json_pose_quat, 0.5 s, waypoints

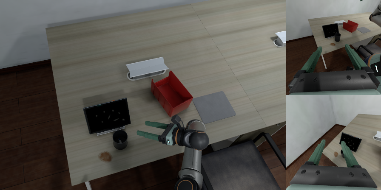R 314 -346 458, 90 4 -43, -10 -95 -31, 55. L 373 63 349, 29 -87 -40, -92 -36 12, 80. Camera 176 49 1372, 20 -49 -85, -89 -46 6
{"right": {"position": [0.314, -0.346, 0.458], "rotation": [0.105, -0.836, 0.128, -0.524], "gripper": 0.055}, "left": {"position": [0.373, 0.063, 0.349], "rotation": [0.348, 0.709, -0.444, 0.424], "gripper": 0.080}}

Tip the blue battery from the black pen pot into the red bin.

{"right": {"position": [0.354, -0.382, 0.368], "rotation": [0.098, -0.867, 0.025, -0.488], "gripper": 0.042}, "left": {"position": [0.373, 0.063, 0.348]}}
